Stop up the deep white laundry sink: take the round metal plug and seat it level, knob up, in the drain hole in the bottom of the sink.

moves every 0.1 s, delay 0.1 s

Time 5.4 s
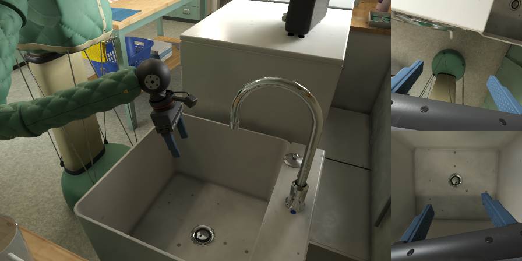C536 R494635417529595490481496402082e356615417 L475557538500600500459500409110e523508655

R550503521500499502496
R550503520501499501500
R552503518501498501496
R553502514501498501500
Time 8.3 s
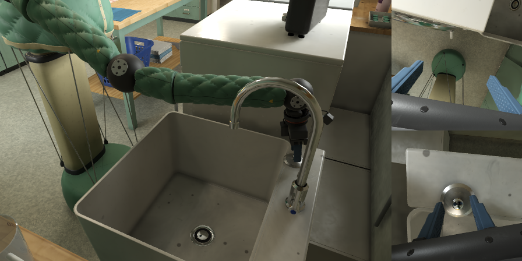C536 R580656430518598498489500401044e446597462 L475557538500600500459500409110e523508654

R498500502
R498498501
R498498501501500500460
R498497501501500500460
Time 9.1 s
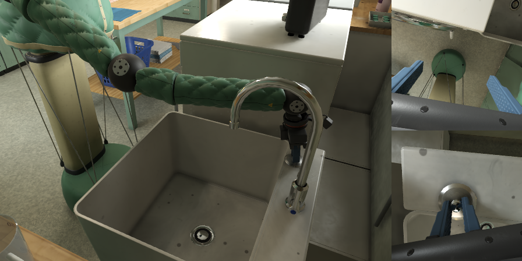C536 R580657430518598499489500401019e446596462 L475557539500600500459500409110e523508654

R498496501
R497489501
R495481500
R492473498e502487497
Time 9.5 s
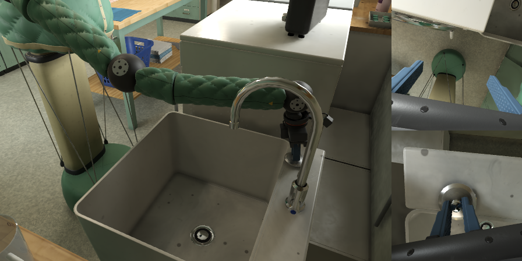C536 R580655430518598499489500401019e446596462 L476557539500600500459500409110e523508654

R489469497
R490473496
R493481499
R496490500
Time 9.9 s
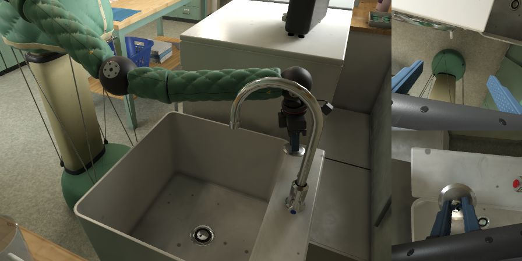C536 R576644428518598499489501401019e441596455 L475557539500600500459500409110e523508654

hold
R499498501
hold
hold
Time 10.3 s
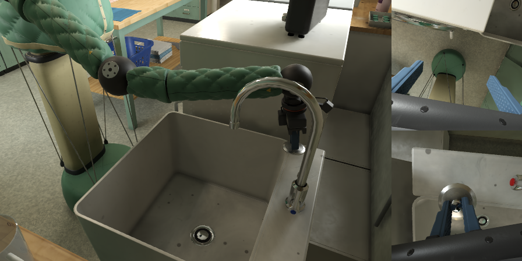C536 R576643428518598499489501401019e441595454 L476557538500600500459500409110e523508654

Re510485503
Re509478498
Re509475497
Re509476499
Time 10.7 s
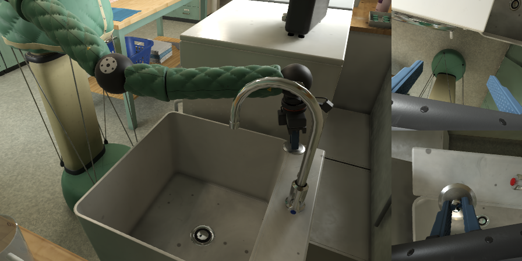C536 R576643429518598498489500401019e440592451 L475557538500600500459500409110e523508654

Re510475500
Re511476502
Re513478505
Re513479506
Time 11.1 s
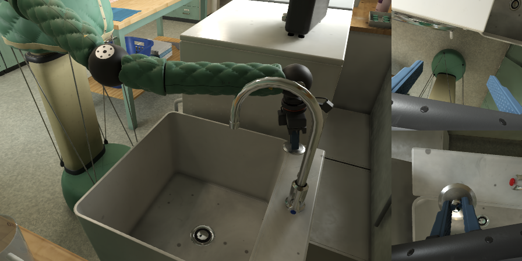C536 R576643428518598499489500401019e439583445 L475557538500600500459500409110e523508654

Re514479507
Re514479509
Re515481511
Re516482512
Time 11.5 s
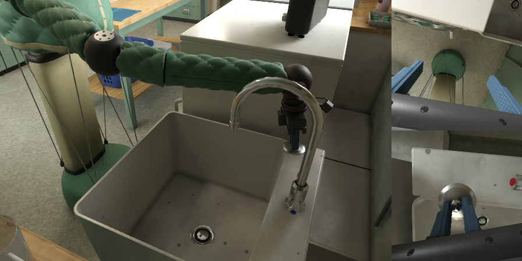C536 R576643428518598499489501401019e439573442 L475557538500600500459500409110e523508654

Re516483513
Re518484515
Re517486516
Re518487517
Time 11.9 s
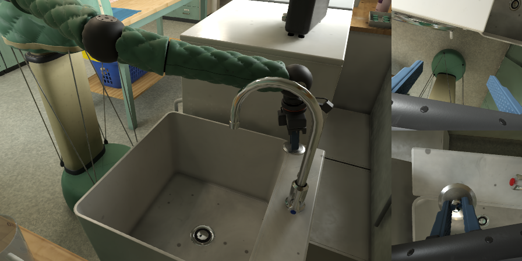C536 R576643428518598499489501401019e441563441 L475557538500600500459500409110e523508654

Re518489518
Re518490519
Re518492520
Re519493521
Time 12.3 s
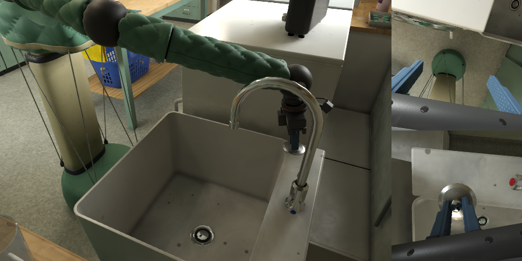C536 R576643428518598499489501401019e443553442 L475557538500600500459500409110e523508654

Re518496521
R498497501e518497521
Re518497522
Re519501523 Le502506499
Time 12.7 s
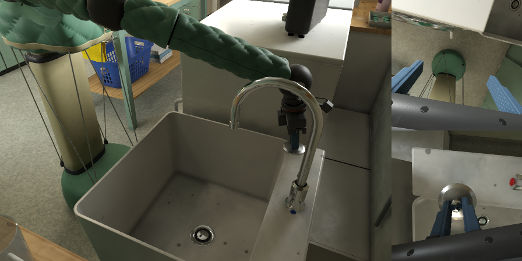C536 R576643428518598499489501401019e447541446 L475557538500600500459500409110e523508654

hold
R499497501
hold
hold
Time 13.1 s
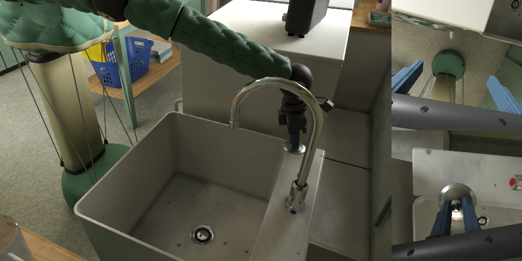C536 R576643428518598499489501401019e449539448 L475557539500600500459500409110e523508654

hold
R490499502
R481500504e493508492
R472500506e484509481
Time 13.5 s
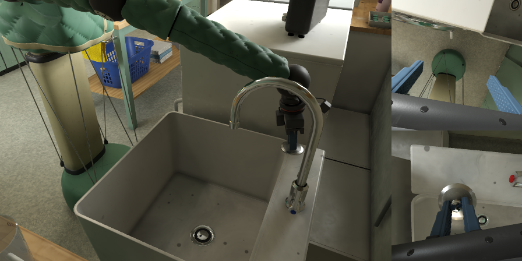C536 R573643429518598499489501401019e445537444 L476557539500600500459500409110e523508654

R465501507e476512474
R460502507e470516470
R457503508500500500500e470513472
R453507508e470508475
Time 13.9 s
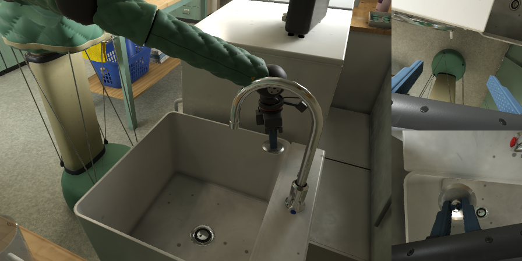C536 R556645431518598498489500401019e429536429 L475557538500600500459500409110e523508654

R451510507e470513476
R452516505e469517478
R453521502e475514483
R457525499e479515487
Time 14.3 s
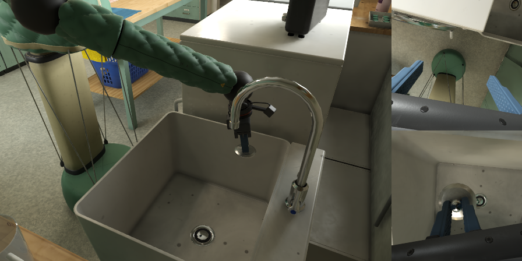C536 R535652433519598498489500401019e413537417 L475557538500600500459500409110e523508654

R460530497e477529486
R463534494e480533489
R468536491e488527494
R473539489e494524498
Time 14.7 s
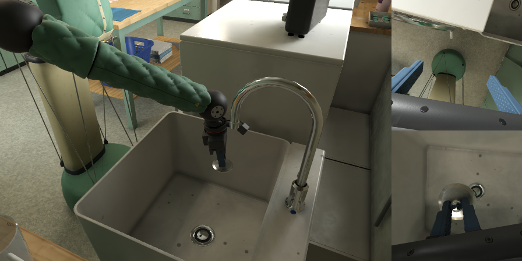C536 R521665430518598499489500401019e404545412 L475557538500600500459500409110e523508654

R476542488499500500500
R478542486
R479542486e499530502
R479541485e503527504
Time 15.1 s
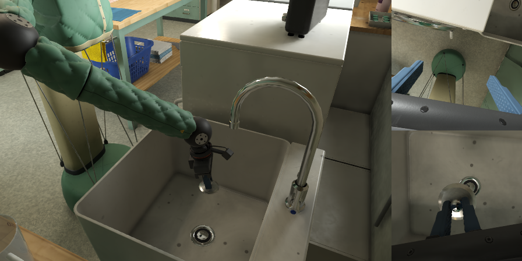C536 R511684423518598498489500401019e399554410 L475557538500600500459500409110e523508654

R479541486e504527505
R482535487e499530504
R483532490e494537503
R488521493e495529503
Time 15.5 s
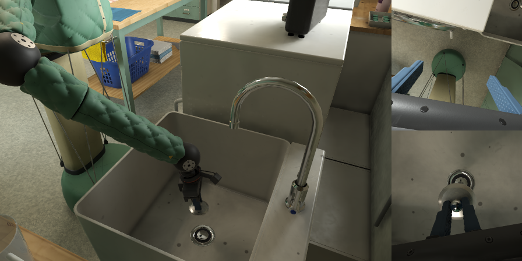C536 R503702417518598498489500401019e397564410 L475558538500600500459500409110e523508654

R492513496
R497504499
R499499501
hold
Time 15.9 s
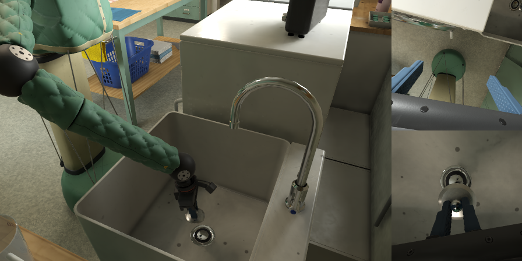C536 R500708415518598498489500401019e394570410 L475557538500600500459500409110e523508655

hold
hold
hold
R499497501
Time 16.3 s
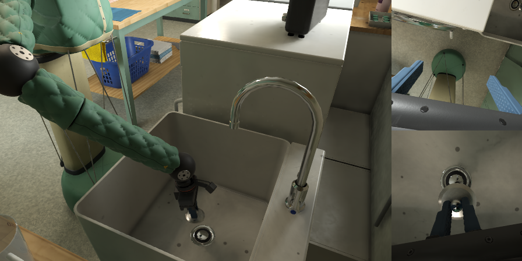C536 R500708415518598498489500401019e394570410 L475557538500600500459500409110e523508654

R499496502
R499496502
hold
hold
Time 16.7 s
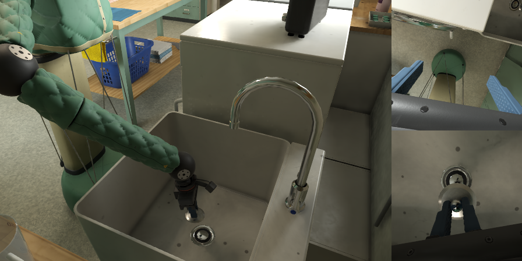C536 R500707415518598498489500401019e393570410 L475557538500600500459500409110e523508655

R502506501
R504516501
R507527501
R510535500e526533521
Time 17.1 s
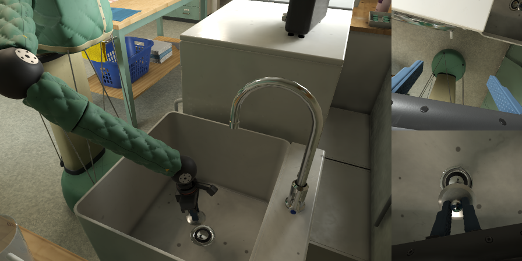C536 R502713415518598498489500401019e395573411 L475557538500600500459500409110e523508655

R510537500e526536523
R510536500e523538524
R506528500e519533521
R503519501
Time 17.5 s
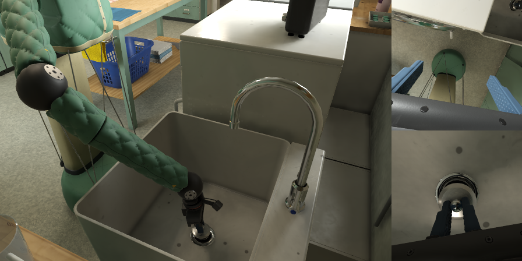C536 R507731415518598498489500401019e404588420 L475557538500600500459500409110e523508654

R501514501
R500512502
R500510501
R500512501
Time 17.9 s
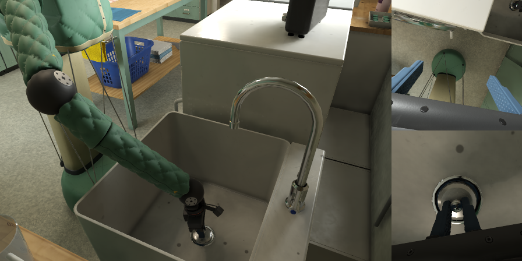C536 R507735415518598498489500401019e406591422 L475557538500600500459500409110e523508654

R500512501
R499511501500499501500
hold
hold
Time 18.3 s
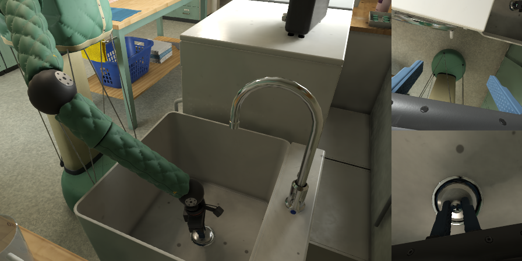C536 R507736415518598498490500401019e406593423 L475557539500600500459500409110e523508654

R499505501
R499499501500500500510
R499498501500500500508
hold
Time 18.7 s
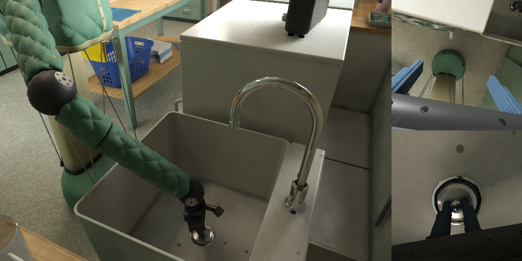C536 R507735415518598498490500401022e406593423 L476558538500600500459500409110e523508654

hold
R498497502
R498490502e506500503
R499481501499500500525
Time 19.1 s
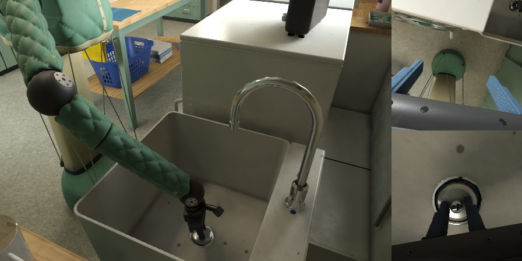C536 R507735415518598498490500401027e406592423 L475557538500600500459500409110e523508654

R499469501
R496461502500500500540
R495453501500500500529e491475487
R494451502500500500528e492472488
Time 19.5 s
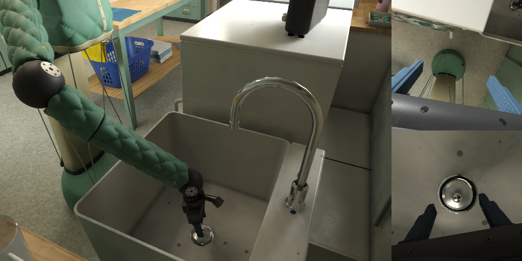C536 R506722415518598498490500401081e402583417 L475557538500600500459500409110e523508654

R495453502e493476490
R496462502500500501509
R497472501
R497482501
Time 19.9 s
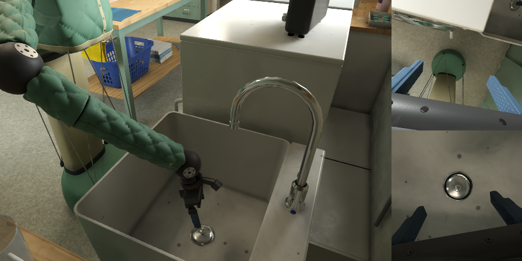C536 R504703415518598497490499401110e395568410 L475557538500600500459500409110e523508655

R498490501
R499496502
hold
hold
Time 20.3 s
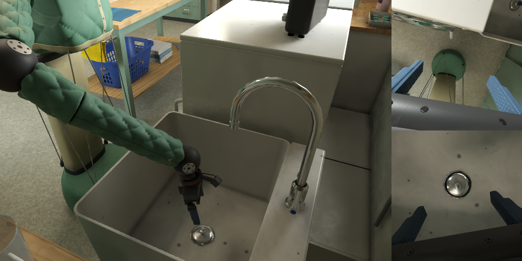C536 R504701415518598498490499401110e394567409 L475557538500600500459500409110e523508654

hold
hold
hold
hold
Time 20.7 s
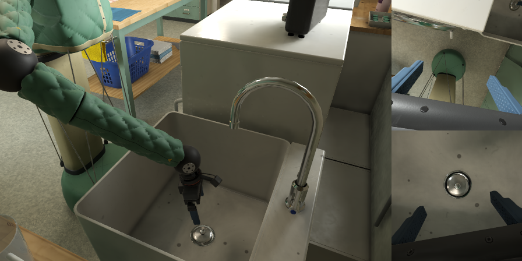C536 R504701415518598498490499401110e394567409 L475557538500600500459500409110e523508654

hold
hold
hold
hold
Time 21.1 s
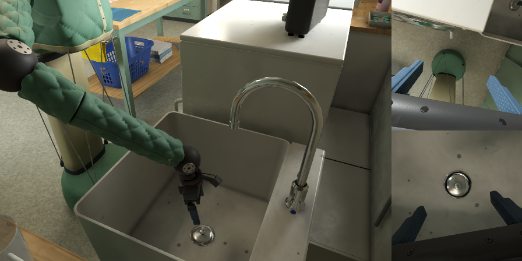C536 R504701415518598498490499401110e394567409 L475557538500600500459500409110e523508654

done
